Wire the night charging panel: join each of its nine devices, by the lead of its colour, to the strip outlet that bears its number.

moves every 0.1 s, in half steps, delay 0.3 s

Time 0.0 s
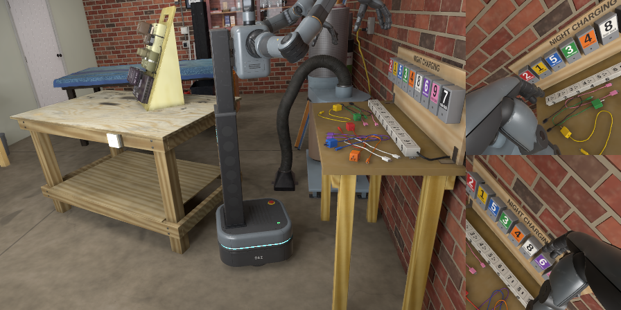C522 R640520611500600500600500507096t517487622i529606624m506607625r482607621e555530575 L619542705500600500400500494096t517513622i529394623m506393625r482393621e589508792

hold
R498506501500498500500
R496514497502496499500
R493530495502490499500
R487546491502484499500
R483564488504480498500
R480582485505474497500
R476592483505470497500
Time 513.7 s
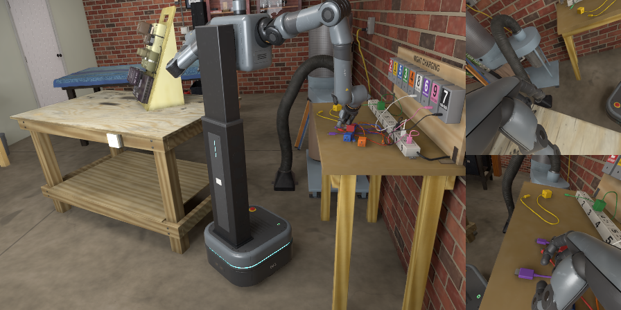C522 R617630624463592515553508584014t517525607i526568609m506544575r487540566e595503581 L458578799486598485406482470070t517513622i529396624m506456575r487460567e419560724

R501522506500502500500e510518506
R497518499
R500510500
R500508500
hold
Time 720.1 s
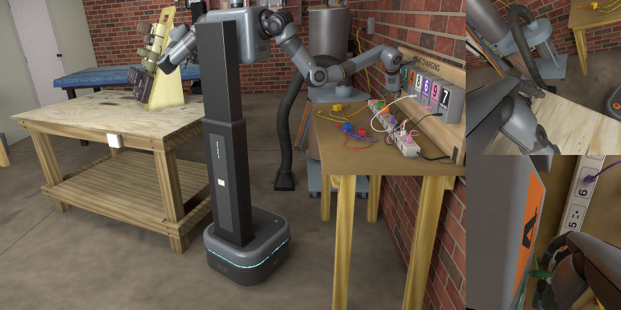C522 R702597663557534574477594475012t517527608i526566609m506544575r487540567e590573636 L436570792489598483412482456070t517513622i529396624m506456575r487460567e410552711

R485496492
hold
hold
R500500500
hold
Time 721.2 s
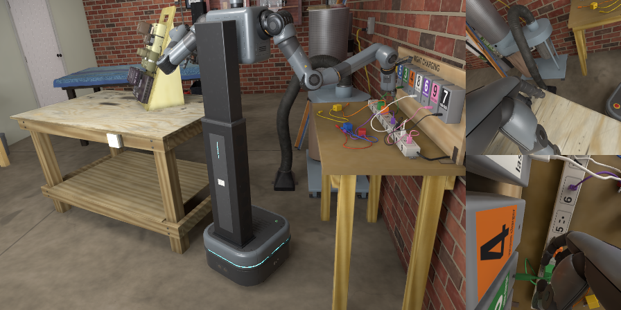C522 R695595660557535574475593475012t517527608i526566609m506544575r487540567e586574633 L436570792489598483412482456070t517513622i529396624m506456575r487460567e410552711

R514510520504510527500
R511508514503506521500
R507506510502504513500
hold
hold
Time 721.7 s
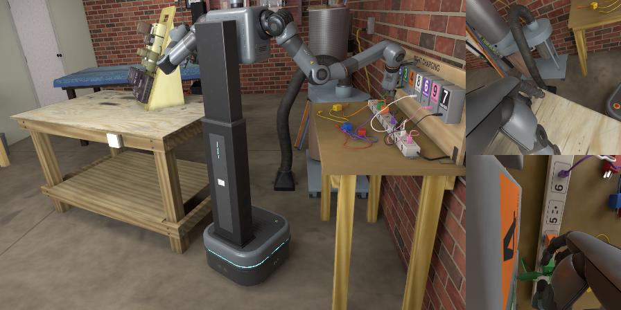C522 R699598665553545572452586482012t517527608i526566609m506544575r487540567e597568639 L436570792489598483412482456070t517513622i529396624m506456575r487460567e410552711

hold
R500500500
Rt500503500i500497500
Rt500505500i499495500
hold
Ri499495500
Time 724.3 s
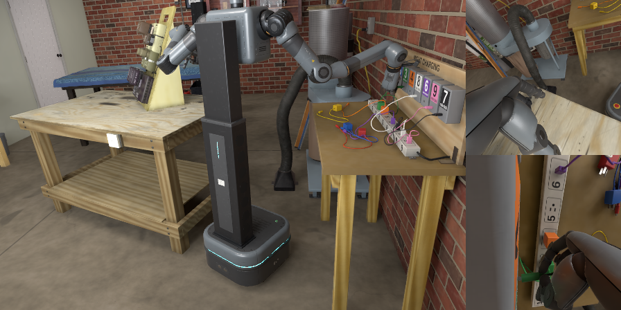C522 R699599666553546571450585482000t516536608i524551609m506544566r487540559e598568640 L436570792489598483412482456070t517513622i529396624m506456575r487460567e410552711

R509492505t505519489
R513490505r500501499
R517488503r500501499
R523488502t506519488i499481486
R528490502
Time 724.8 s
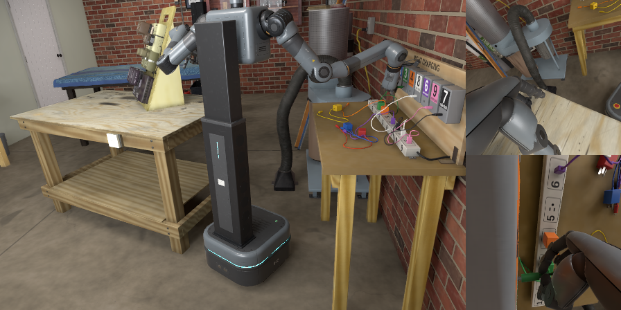C522 R699598666552547571449584483000t515538608i524551609m506545564r487542557e598568640 L436570792489598483412482456070t517513622i529396624m506456575r487460567e410552711

R530490501
R526492499t506516490i498478483m500500499
R523494498
hold
hold
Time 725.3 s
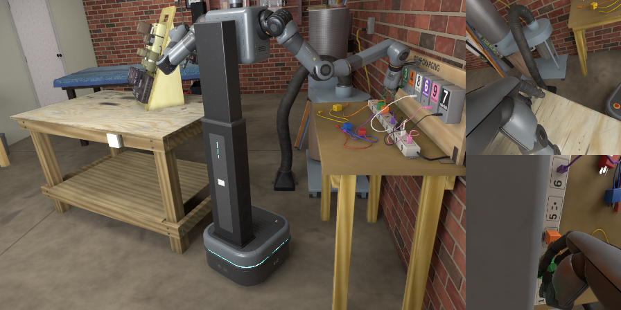C522 R702598667552547571448584482000t514542605i524553611m506545564r486543556e601565640 L435570792489598483412483456070t517513622i529396624m506456575r487460567e410552711

hold
R521492498
hold
R523492498
R525492497
hold
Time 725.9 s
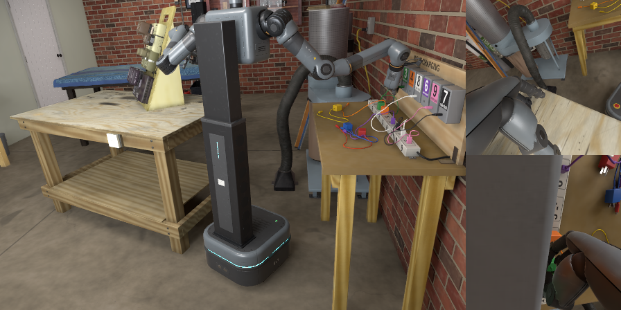C522 R702598667552547571448584483000t514542605i524554611m506545563r486543556e601565641 L435570792489598483412483456070t517513622i529396624m506456575r487460567e410552711

hold
R525492497
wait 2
R521492497
R516494497
R508494498
R499496498
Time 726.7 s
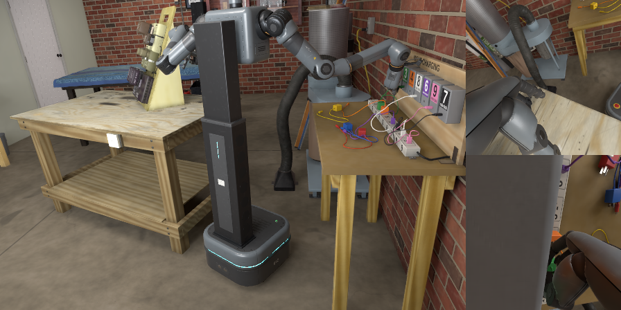C522 R702598666552547571448584483000t514542605i524554611m506545563r486543556e602565641 L435570792489598483412483456070t517513622i529396624m506456575r487460567e410552711

R496496500
R493496499
R493496499
hold
R494496501
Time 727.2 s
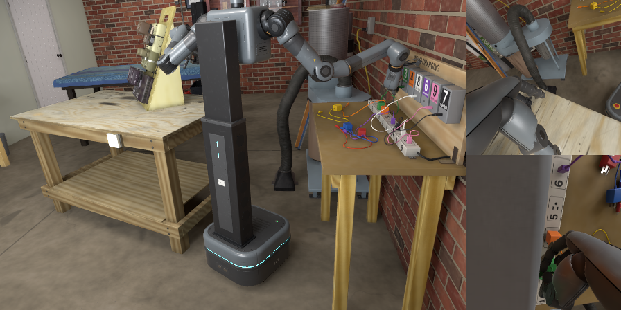C522 R702598666553546571449585483000t514541606i524553611m506545563r486543556e600566640 L436570792489598483412482456070t517513622i529396624m506456575r487460567e410552711

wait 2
Rt505509494i499486487m500499503r500499502
Rt504496500i500501495m500498507r500499505
Rt503487501i501512497m500500508r500497508
Rt503486502i501514498m500500509r500498507
Rt501487502i501513500r500499505
Rt500495501i500505501r500500503
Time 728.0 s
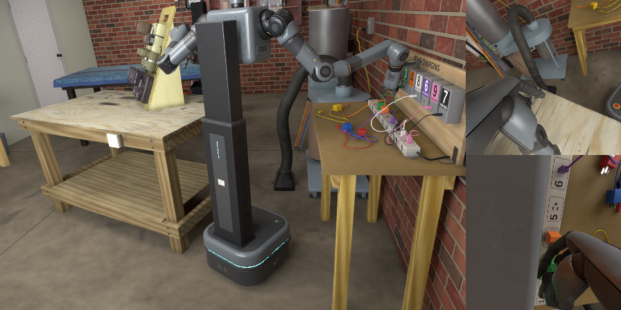C522 R701598666553546571450585483000t515540606i524553610m506544566r487542558e599567640 L436570792489598483412482456070t517513622i529396624m506456575r487460567e410552711

hold
hold
Ri500499500
hold
R495496498
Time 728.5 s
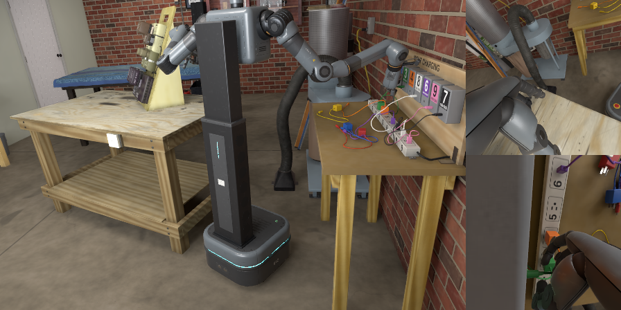C522 R701597666553546571450585482013t517526608i526567609m506544575r487540566e599567640 L436570792489598483412482456070t517513622i529396624m506456575r487460567e410552711

R488494494
R479492488
R472490484
R468486484
R468486484
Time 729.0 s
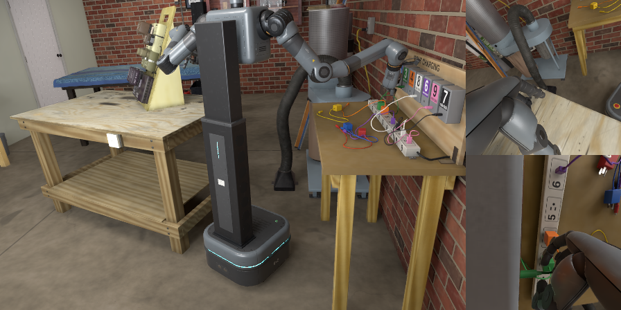C522 R699597666553546571450585482012t517526608i526566609m506544575r487540567e598568640 L436570792489598483412482456070t517513622i529396624m506456575r487460567e410552711

R476490487
R485496492
hold
R500498500
hold
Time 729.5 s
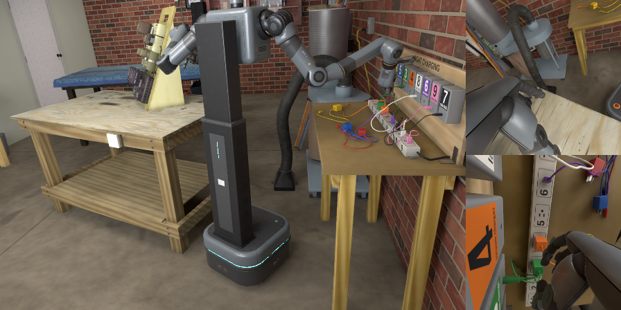C522 R692594662553546571450585482012t517526608i526566609m506544575r487540567e592572638 L436570792489598483412482456070t517513622i529396624m506456575r487460567e410552711

hold
R494498501e497500493
R486496502
R474494506
R461492508
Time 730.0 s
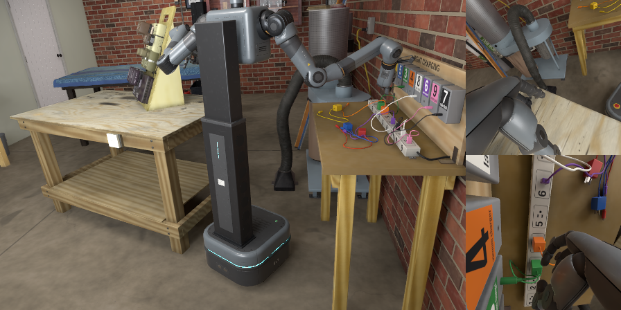C522 R691593661553546571450585482012t517526608i526566609m506544575r487540567e591572637 L436570792489598483412482456070t517513622i529396624m506456575r487460567e410552711

R448488512503500501500
R438486514
R432484515
R434484514
R445486511e459514498
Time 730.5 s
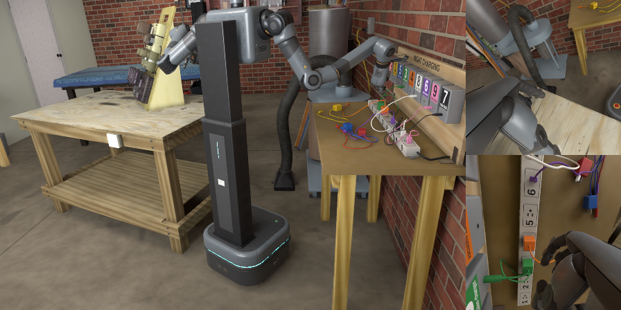C522 R681591663553546571450585483012t517526608i526566609m506544575r487540567e582577638 L436570792489598483412482456070t517513622i529396624m506456575r487460567e410552711

R456490510e467508483
R470494508e478504477
R482498504e487502482
Re495500489
hold
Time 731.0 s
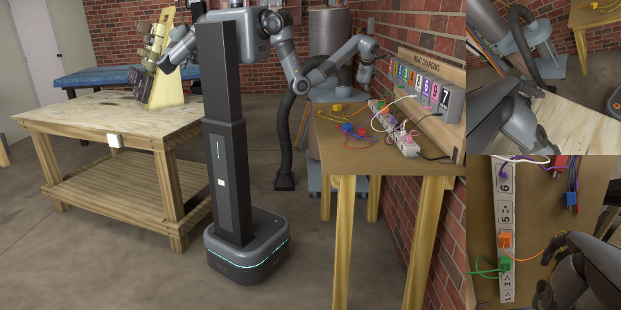C522 R667588666553546571450585483012t517526608i526566609m506544575r487540567e572580637 L436570792489598483412482456070t517513622i529396624m506456575r487460567e410552711

hold
R500500500
hold
Rt500498504i500504506m500500504
Rt499488512i501516514m500505522
Rt499473515i502531515m500527542
Rt500466510i503531509m500552544
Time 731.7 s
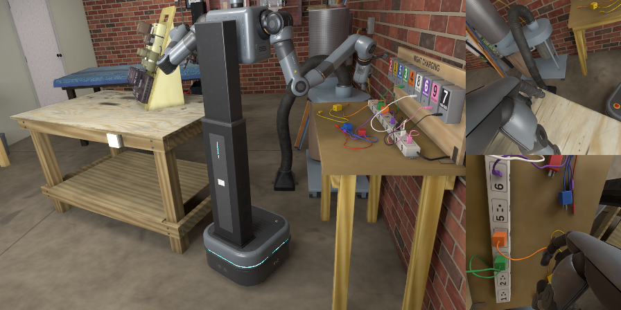C522 R664587667553546572450585483012t517526608i526566609m506544575r487540567e570580634 L436570792489598483412482456070t517513622i529396624m506456575r487460567e410552711

Rt501473503i502523500m500556527
Rt501486499i501511498m500537508
Rt500494499m500519500
hold
hold
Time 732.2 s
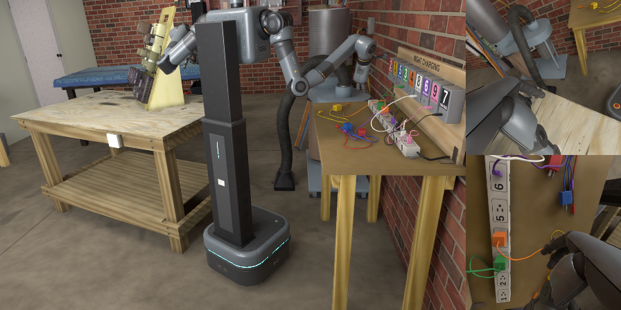C522 R664587667553546572450585483086t516493623i529602625m506588625r487540567e570580634 L436570792489598483412482456070t517513622i529396624m506456575r487460567e410552711

R501500502499496498500t500509502i500497501m500496500
R500502504499490494500t500515502i499491502m500489500
R499504507498480487500t500517501i499489501m500488500
R497506512498472483500t500512500i499487500m500488500
R498508519500462478500t500510500i499490500m500488500
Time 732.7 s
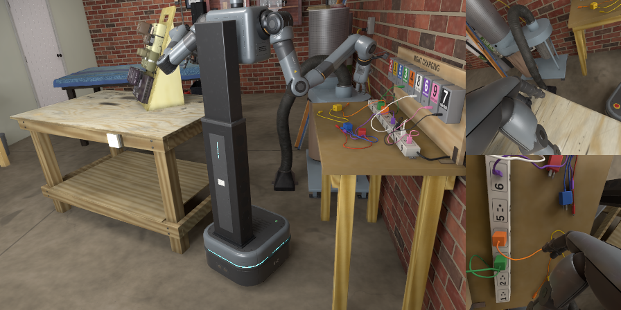C522 R664587667552546572450585482096t517489622i529606623m506606625r487540567e570580634 L436570792489598483412482456070t517513622i529396624m506456575r487460567e410552711

R499510521499454471500t500508500i499489500m500488500
R500510522498450468500t500510500i499488500m500488500
R499510525498448468500t500507500i499489500m500495500
R499510525497448466500t500504500i500496500m500495500
R500510527496450464500t500503500i500498500
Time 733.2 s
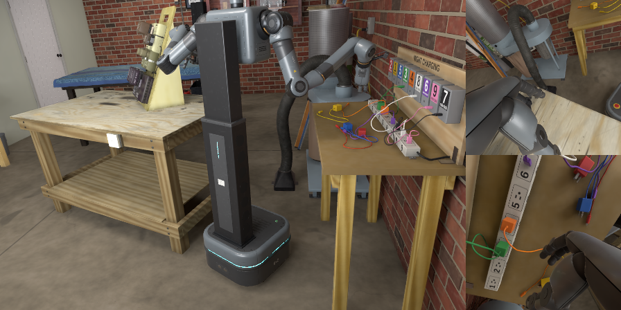C522 R663589672536538585474592470062t517509624i527588625m506587625r487540567e568580630 L436570792489598483412482456070t517513622i529396624m506456575r487460567e410552711

R500510527496450464500t501518497i499492499m500489498r500501498
R498508528498450463500t500501500i500498500m500498500r500501500
R500508527498450463500t500497500r500500501
R501510529496450464500
R501508529495452462500
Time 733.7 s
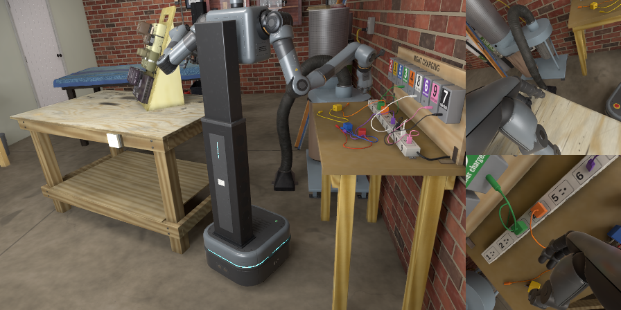C522 R662591679504534594521592466041t517519623i526577625m506577624r487540566e569578623 L436570792489598483412482456070t517513622i529396624m506456575r487460567e410552711

R497508530496452460500
R496506529496452460500
R496506529494454461500
R497506530494454461500
R498506532495454458500
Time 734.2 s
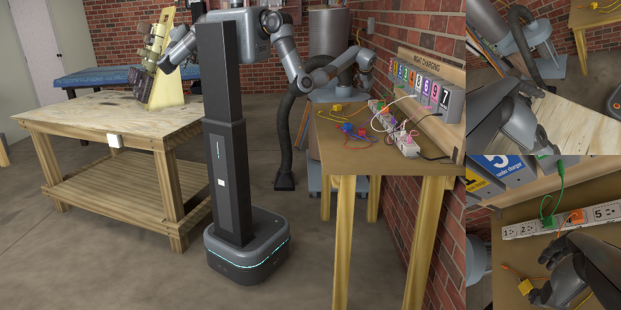C522 R661594687474541587564575484044t517517623i526577625m506577625r487540567e572576620 L436570792489598483412482456070t517513622i529396624m506456575r487460567e410552711

R497506530495454458500
R495506531493456459500
R495504531493456457500
R493504532494456456500
R492506530494456456500
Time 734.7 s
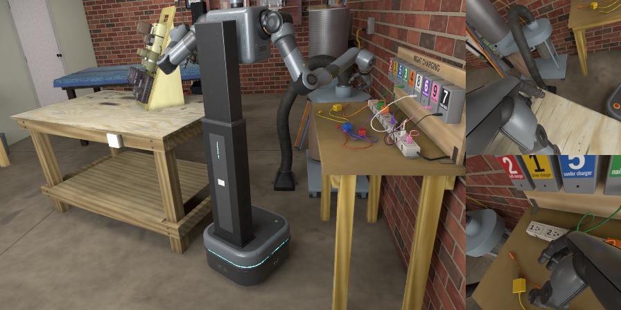C522 R659596695458559569588545515044t517517623i526577625m506577625r487540567e577574618 L436570792489598483412482456070t517513622i529396624m506456575r487460567e410552711

R492506530493458457500
R492506530493458457500
R491506531493458454500
R491506531493460454500
R491506531493460454500
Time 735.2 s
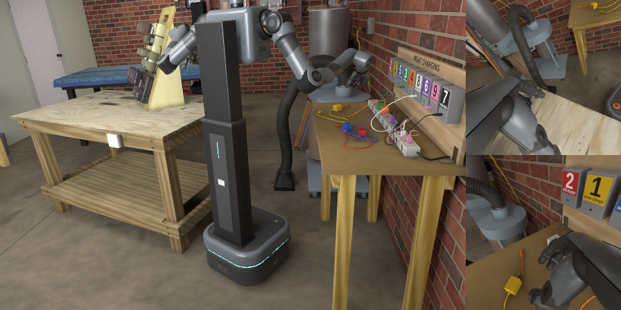C522 R658598702462579547586511550044t517517623i526577625m506577625r487540567e581571617 L436570792489598483412482456070t517513622i529396624m506456575r487460567e410552711

R490506529493460452500
R490506529493460452500
R488508530491462453500
R487510528491462453500
R489510528492462451500
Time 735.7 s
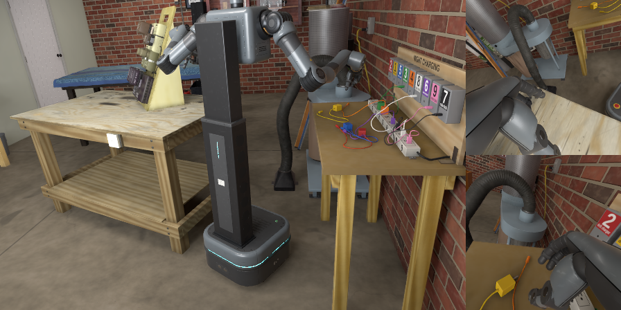C522 R656601711489595530555481582044t517517623i526577625m506577625r487540567e585569616 L436570792489598483412482456070t517513622i529396624m506456575r487460567e410552711

R489510528492462451500
R489510528490464452500
R487510528490464452500
R486512527492466451500
R488514526492466451500
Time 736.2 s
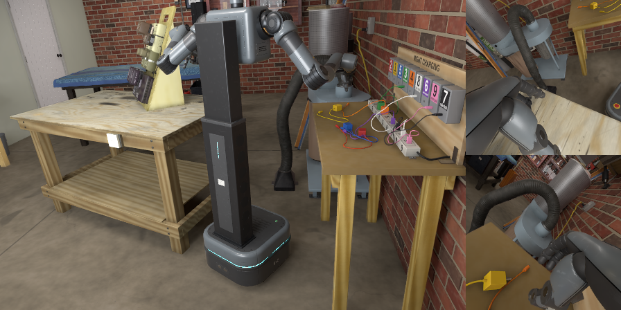C522 R654603718520595524515473595044t517517623i526577625m506577625r487540567e587567614 L436570792489598483412482456070t517513622i529396624m506456575r487460567e410552711

R488520521491468453500
R488526517493472457500
R486536511493476463500
R487542506494482470500
R487540502496486478500
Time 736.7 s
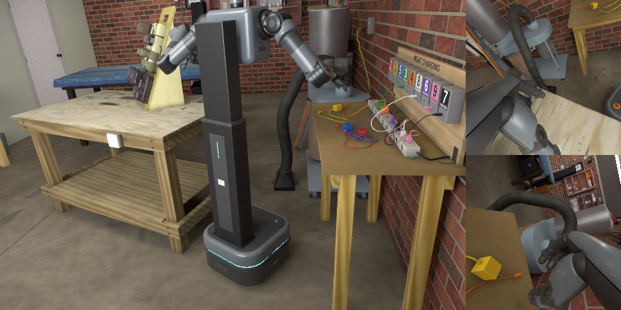C522 R652607726556578528471486595044t517517623i526577625m506577625r487540567e589565614 L436570792489598483412482456070t517513622i529396624m506456575r487460567e410552711

R490536498498490486500
R492528497498494492500
R495520498500498496500
R497510499499498498500
hold
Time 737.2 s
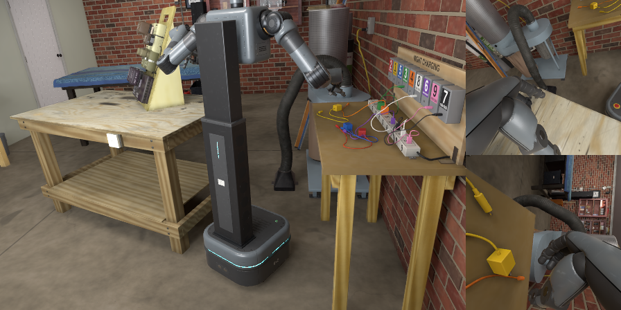C522 R649616727567566534456498590044t517517623i526577625m506577625r487540567e588566614 L436570792489598483412482456070t517513622i529396624m506456575r487460567e410552711

hold
hold
R497506499
R492514497
R485528496
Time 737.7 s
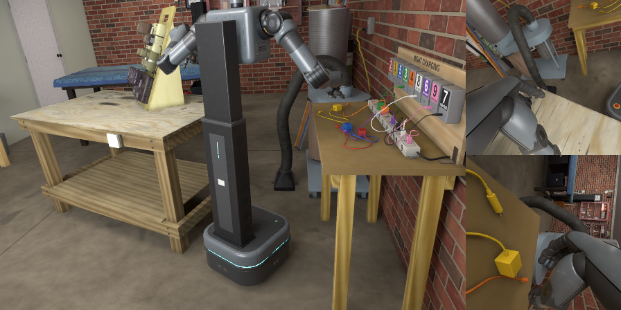C522 R649619727568564535455500589044t517517623i526577625m506577625r487540567e587566614 L436570792489598483412482456070t517513622i529396624m506456575r487460567e410552711

R482538495500502500500
R485542496
R490540498
R494536501
R497530499
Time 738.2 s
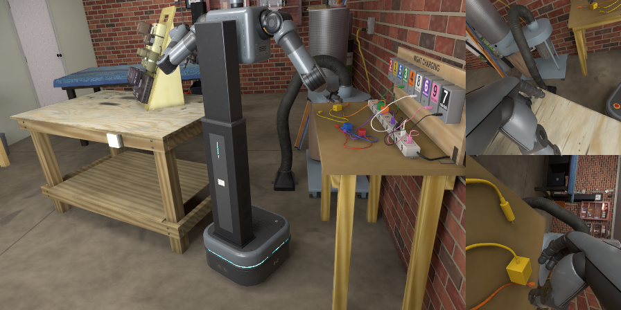C522 R646627726568565534456500590044t517517623i526577625m506577625r487540567e583569615 L436570792489598483412482456070t517513622i529396624m506456575r487460567e410552711

R500522500
R500516500
hold
hold
hold
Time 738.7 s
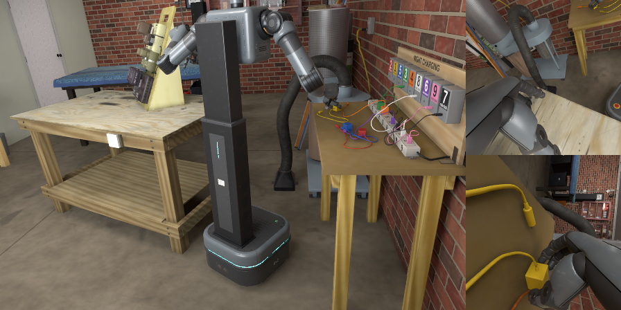C522 R645634726568565534456499590044t517517623i526577625m506577625r487540567e582571617 L436570792489598483412482456070t517513622i529396624m506456575r487460567e410552711

Rt500505500i499495500m500495500
hold
Ri499495500m500495500
Rt500504500i499494500m500495500
Rt500503500i499494500m500495500
Rt500503500i499494500m500495500
